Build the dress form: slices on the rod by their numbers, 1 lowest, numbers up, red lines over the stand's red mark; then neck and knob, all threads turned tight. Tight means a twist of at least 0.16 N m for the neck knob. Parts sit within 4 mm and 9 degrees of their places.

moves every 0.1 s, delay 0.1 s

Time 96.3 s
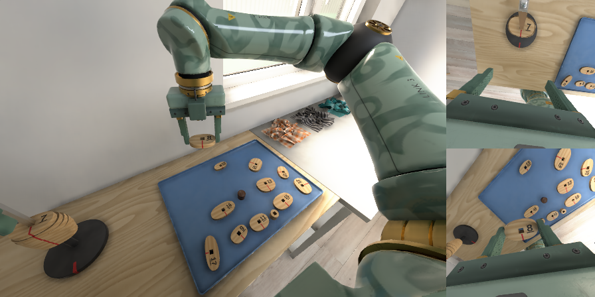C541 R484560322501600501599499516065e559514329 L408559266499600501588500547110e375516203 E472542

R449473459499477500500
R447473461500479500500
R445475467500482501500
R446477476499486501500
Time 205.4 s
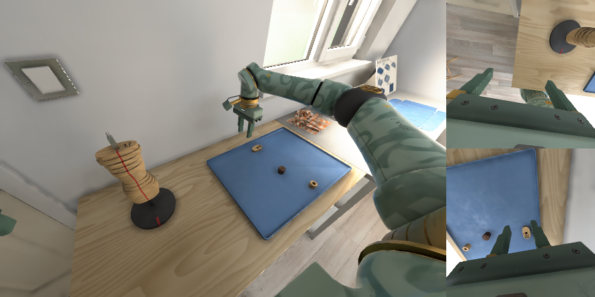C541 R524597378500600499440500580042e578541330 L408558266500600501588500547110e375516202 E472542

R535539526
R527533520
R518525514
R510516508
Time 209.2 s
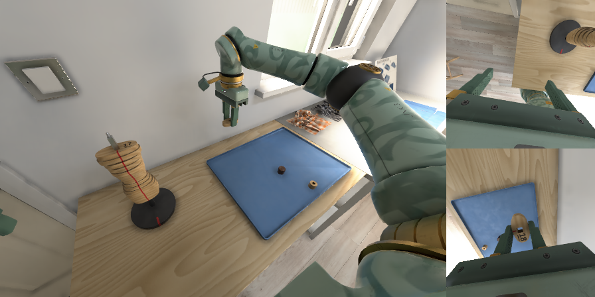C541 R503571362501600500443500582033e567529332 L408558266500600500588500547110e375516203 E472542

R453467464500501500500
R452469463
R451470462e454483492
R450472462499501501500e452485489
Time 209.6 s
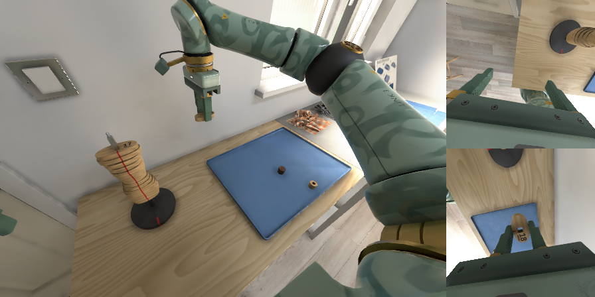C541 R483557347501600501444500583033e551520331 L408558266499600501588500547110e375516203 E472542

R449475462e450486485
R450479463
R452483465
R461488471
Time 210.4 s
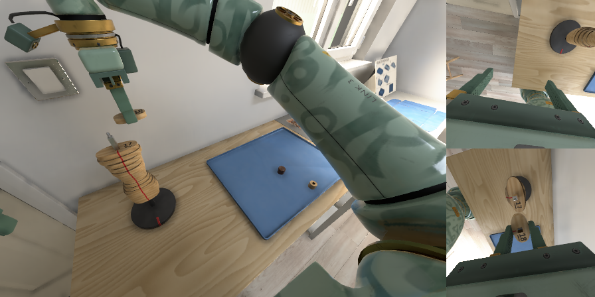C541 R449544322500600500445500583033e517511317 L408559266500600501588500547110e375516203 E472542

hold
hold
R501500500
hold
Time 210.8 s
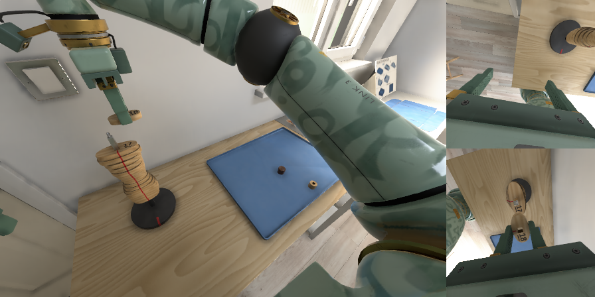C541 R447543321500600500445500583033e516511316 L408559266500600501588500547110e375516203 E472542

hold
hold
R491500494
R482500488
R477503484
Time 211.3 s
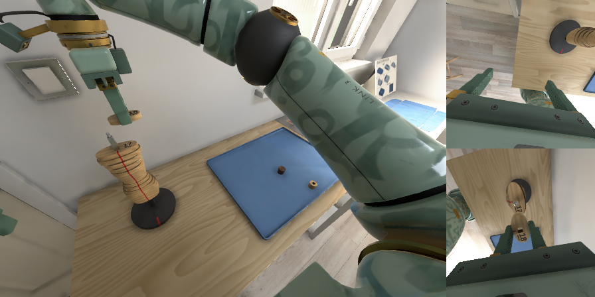C541 R446544321500600500445500583033e515511315 L408559266500600501588500547110e374516203 E472542

R479507486501500500500
R488512491
R496516497
R500520500500500500500
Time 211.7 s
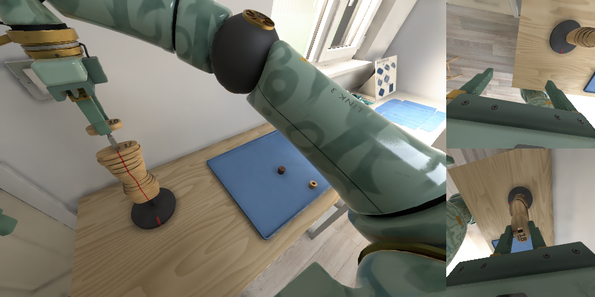C541 R438547316500600500445500583033e507512310 L408559266500600501588500547110e375516203 E472542

R500522500e502518509
R500522500e502519509
R501520500500500500509
R501511499
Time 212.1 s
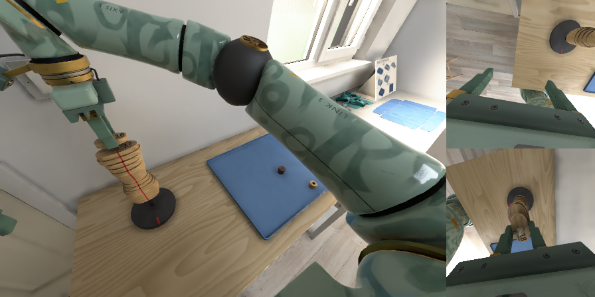C541 R438556315500600500445500583033e508519314 L408559266500600501588500547110e375516203 E472542

R500504499
hold
hold
R501499500
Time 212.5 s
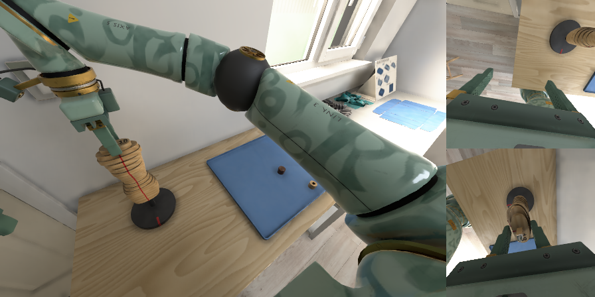C541 R438559315500600500445500583042e508521315 L408559266500600501588500547110e375516203 E472542

hold
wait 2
R508494505
R518488510
R531483517500502500500
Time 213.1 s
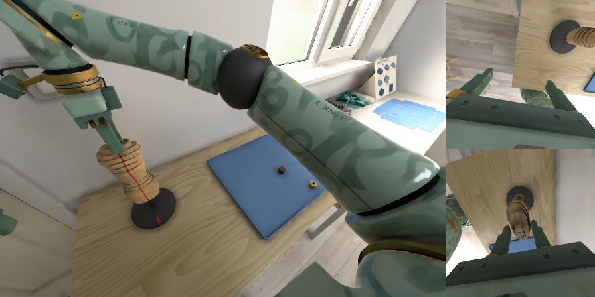C541 R440557317500600500445500583042e509520315 L408559266500600501588500547110e375516203 E472542

R542483521500505500493
R552489522500509500500
R559498519499512500500e556507526
R563507516499514500500e559514524
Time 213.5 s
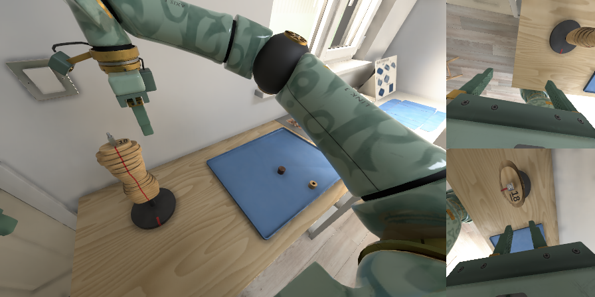C541 R458552325500600501452499588035e525517323 L408559266500600501588500547110e375516203 E472542

R563512513500516499500e560518519
R563516510500518499500
R562518508499520499500
R562521506499521499500
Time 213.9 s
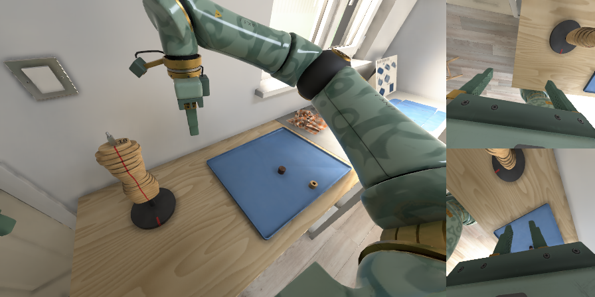C541 R484557330499600501475499597035e550524332 L408558265500600501588500547110e375516202 E472542

R561523505499522499500
R561524505499523499500
R560525505500523499500
R560527504500523499500
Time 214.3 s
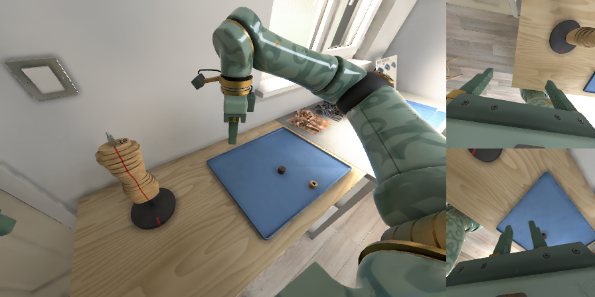C541 R509567333499600500506500600035e575533331 L408558266500600501588500547110e375516202 E472542

R559528503500524499500
R559529502499524500500
R558530502500523500500
R558531502500522499500
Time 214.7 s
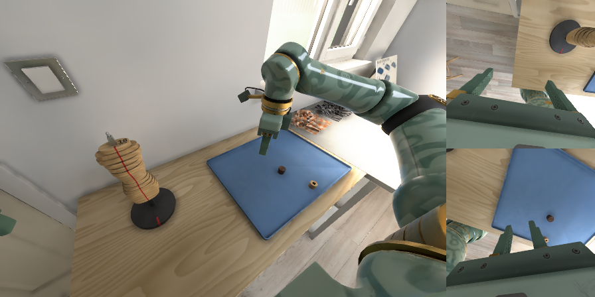C541 R534579334499600500539500592035e600541320 L408558266500600501588500547110e375516202 E472542

R557531502500522499500
R557532502500521499500
R556533501500519499500
R555534501500518499500
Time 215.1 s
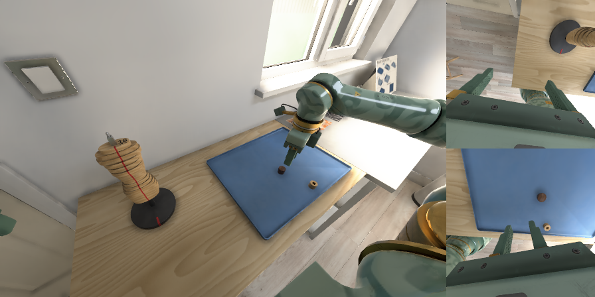C541 R557592335500600500566500575035e618542302 L408558266500600501588500547110e375516203 E472542

R553535501501517500500
R550535501501515500500
R546534501500512500500
R535529501500509500500
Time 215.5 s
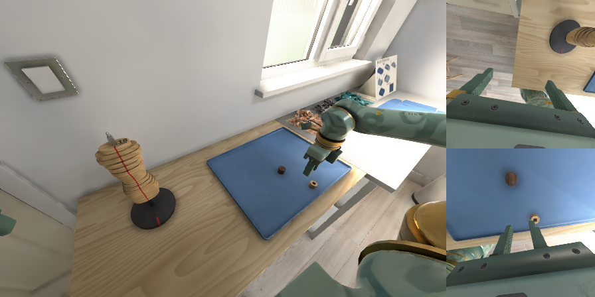C541 R579607336500600500582500558035e627537286 L408558266500600501588500547110e375516203 E472542

R524522501501506499500
R515514501501503499500
R508508500
R504503500
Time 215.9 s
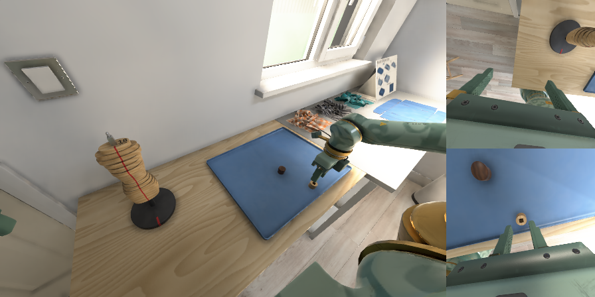C541 R588616337500600500586500551035e629535282 L408558266500600501588500547110e375516203 E472542

R501501500500500500500
hold
hold
R500499499
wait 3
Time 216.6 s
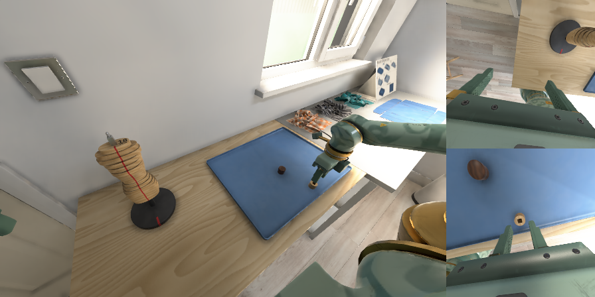C541 R589617336500600500586500551035e629535282 L408558266500600501588500547110e375516203 E472542

R499508499500501500500
R498517499
R499522499500501500500
R500520500
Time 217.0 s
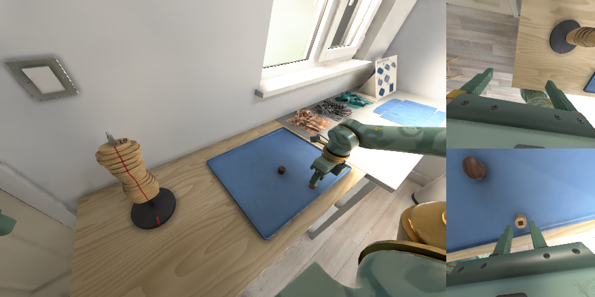C541 R588621336500600500586500551035e628536283 L408558266500600501588500547110e375516203 E472542

R500516500
R500512500
hold
R500502499
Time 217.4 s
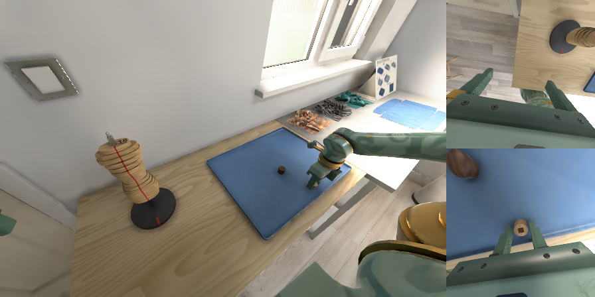C541 R588628336500600500586500550035e627538286 L408558266500600501588500547110e375516203 E472542

hold
R500500500500500500490
R500499500
hold
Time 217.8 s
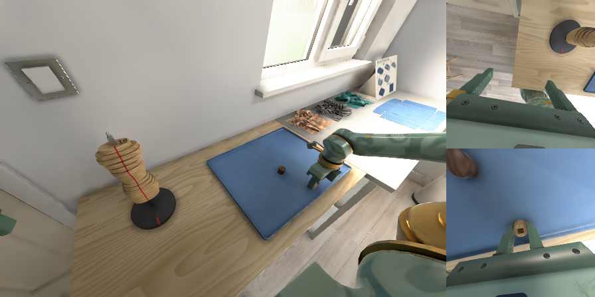C541 R588628336500600500586500550026e627538286 L408558266500600501588500547110e375516203 E472542

hold
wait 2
R500489500
R498476500
R491462499500498500500
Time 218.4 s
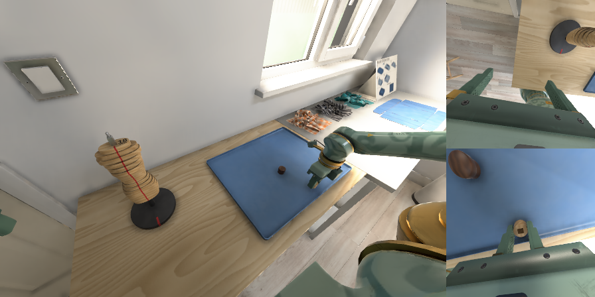C541 R588625336500600500587500550026e627537286 L408558265500600501588500547110e375516202 E472542

R481453499500495500500
R469450500500490500500e498502505
R460451500500487500500
R453454500499484500500
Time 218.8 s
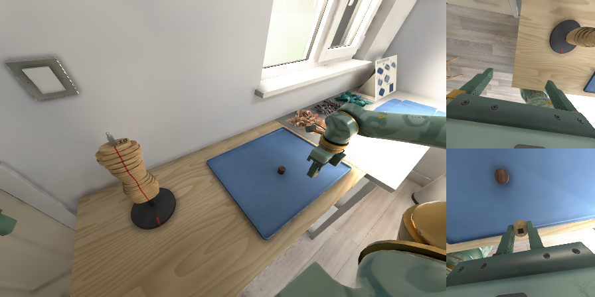C541 R579606336500600501581499559026e628536284 L408558266500600501588500547110e375516203 E472542

R450458499499482500500
R447461499499480500500
R445462498499479501500
R444464498499478501500
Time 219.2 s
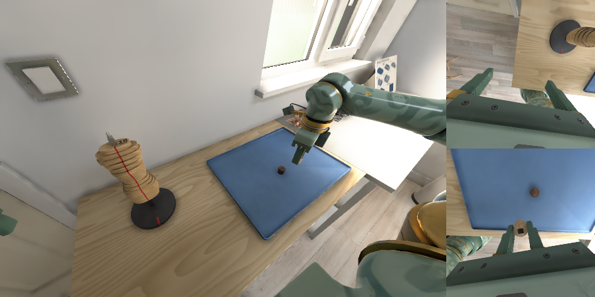C541 R558589336501600500563499578026e622540297 L408559266499600501588500547110e375516203 E472542

R443465498500477500500e457505548
R442466497500477500500e450495546
R441468497500476500500
R441469496499475500500
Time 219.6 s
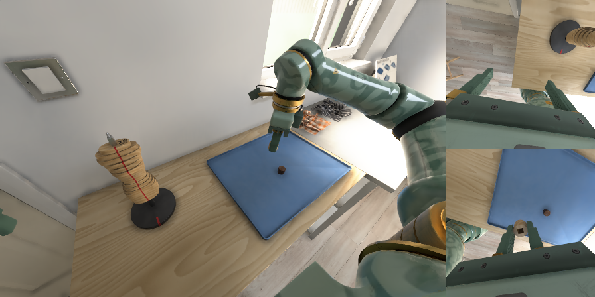C541 R535574335500600500534499594026e604542317 L408558266499600501588500547110e375516203 E472542

R441470496500476500500
R441471495500476501500e445473521
R442473495500477501500
R441473494500477501500
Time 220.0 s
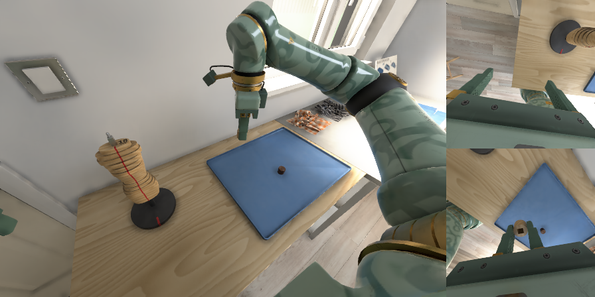C541 R510562334501600500499500600026e580533329 L408559266499600501588500547110e375516203 E472542

R440475494500478501500
R440476493500479501500
R440477492500481501500
R439478490501482501500
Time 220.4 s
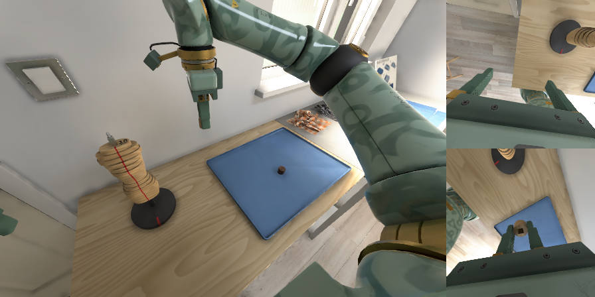C541 R485552331501600500469501595026e556522331 L408559266499600500588500547110e375516203 E472542

R439480488501483501500e441481483
R441483486500486501500e443486480
R446487485500489502500
R457492486500493502500
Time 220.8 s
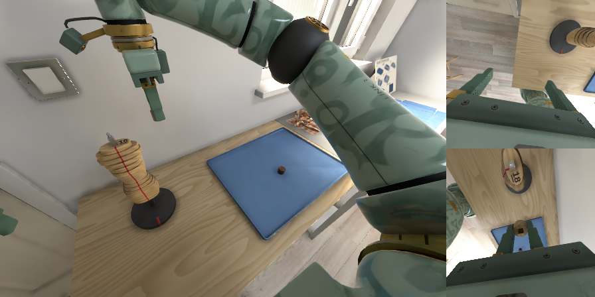C541 R460544326501600500448501586026e531513324 L408559266499600501588500547110e375516203 E472542

R469496488
R481498492
R489500495
hold
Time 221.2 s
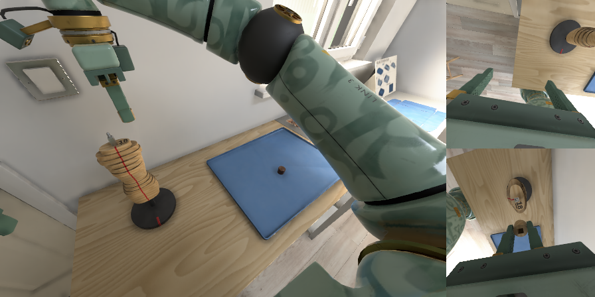C541 R448542321500600500445501583026e517510316 L408559266500600501588500547110e375516203 E472542

hold
hold
hold
hold
R492499495
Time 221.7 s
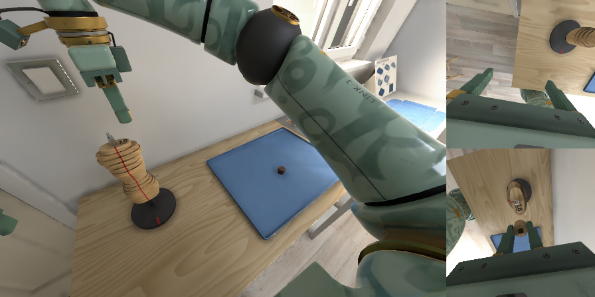C541 R447543321500600500445500583026e516510316 L408559266500600501588500547110e375516203 E472542

R484500490501499500500
R479502486
R480505486500499500500
R487509491
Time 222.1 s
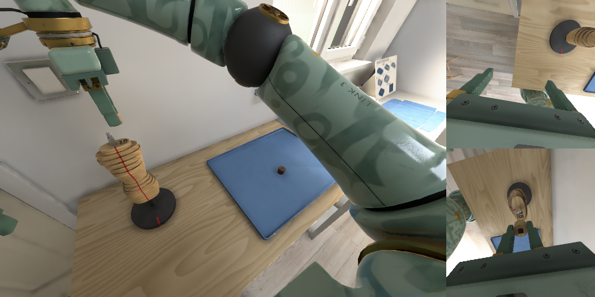C541 R442543318500600500444500583026e511510312 L408559266500600501588500547110e375516203 E472542

R494513496
R499516499
R500516500
R500516500
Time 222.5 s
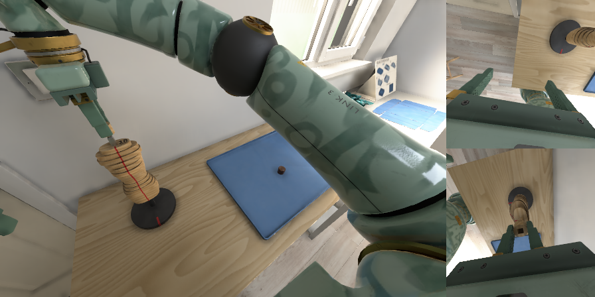C541 R438548315500600500444500583026e508513311 L408559266500600501588500547110e375516203 E472542

R500515500500500500514
R500510500
hold
hold
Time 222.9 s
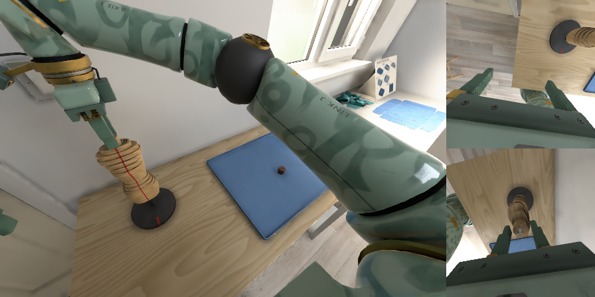C541 R438554316500600500444500583040e508517313 L408559266500600501588500547110e375516203 E472542

R501499499
hold
hold
R508494504e506501505
R518487510
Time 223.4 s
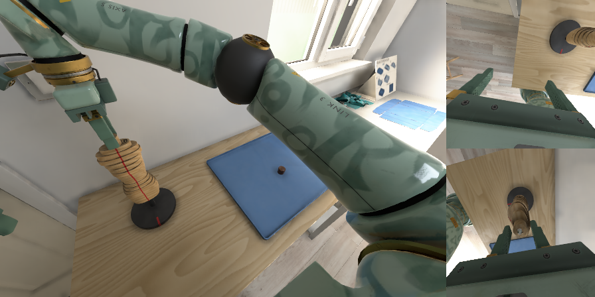C541 R438554315500600500444500583040e508517314 L408559266500600501588500547110e375516203 E472542

R530482519
R540479525
R548482529
R554488529
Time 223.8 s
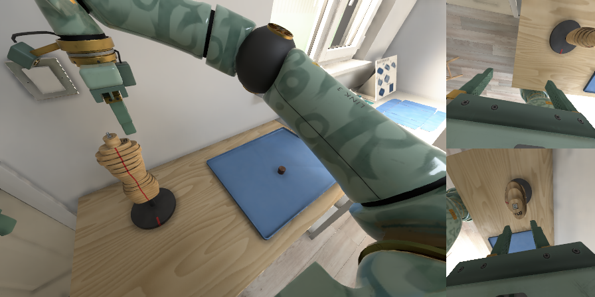C541 R449548323500600500444500583040e519514319 L408558266500600501588500547110e375516203 E472542

R558496528
R560502526e556506518
R560510523
R559516521
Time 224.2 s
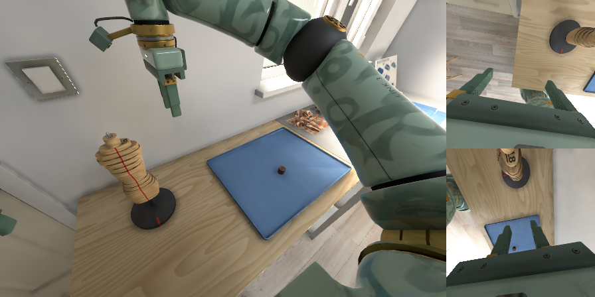C541 R473545335499600500444499583040e541513327 L408558266500600501588500547110e375516203 E472542

R558521518
R558525516
R557530514
R555534513
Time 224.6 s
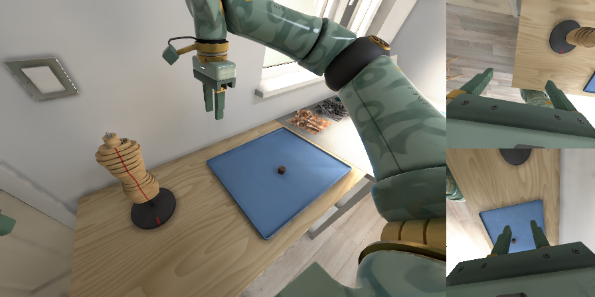C541 R497553342499600500444499583040e565520330 L408558266500600501588500547110e375516202 E472542

R553536511
R552538510
R551539509
R549541508
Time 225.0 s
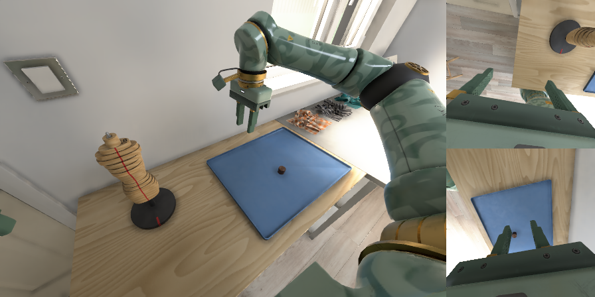C541 R519569347499600500444500583040e587530326 L408558265500600501588500547110e375516202 E472542

R548543507
R547544506
R545545506501500499500
R543546506
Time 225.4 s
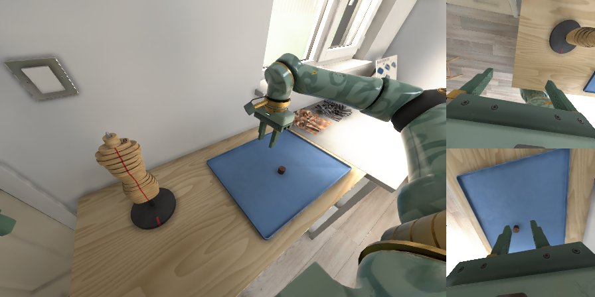C541 R539587351499600499443500583040e603538317 L408558265500600501588500547110e375516202 E472542

R540546505
R537543505
R529535504
R520526503
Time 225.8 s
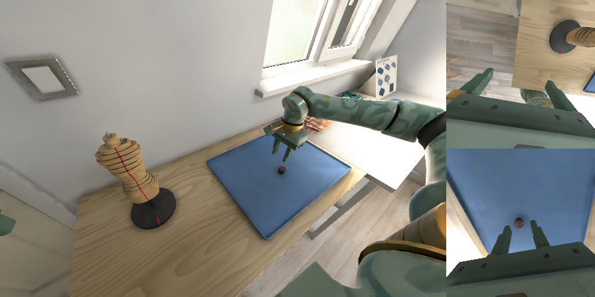C541 R556606353500600500443500582040e613543309 L408558265500600501588500547110e375516202 E472542

R512516502
R507509501
R503504501
hold
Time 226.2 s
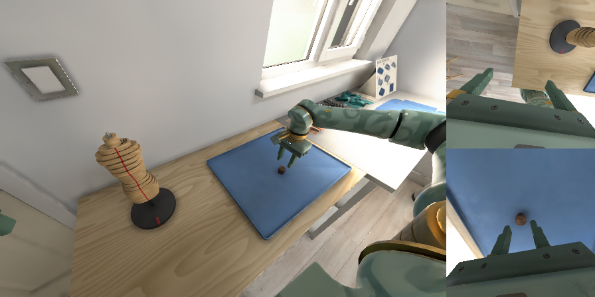C541 R562614354500600500444500583040e615544306 L408558265500600501588500547110e375516202 E472542

hold
hold
hold
R500508500
R501517501
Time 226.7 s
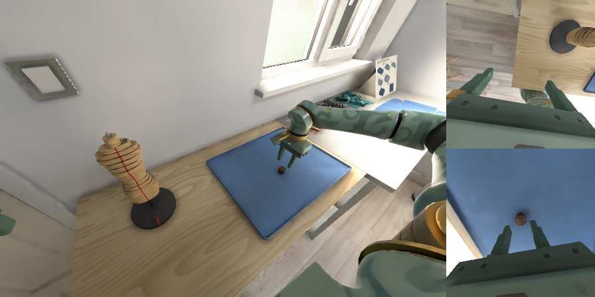C541 R562615354500600500444500583040e615545306 L408558266500600501588500547110e375516203 E472542

R501522501
R501521500
R500517499
R500512499
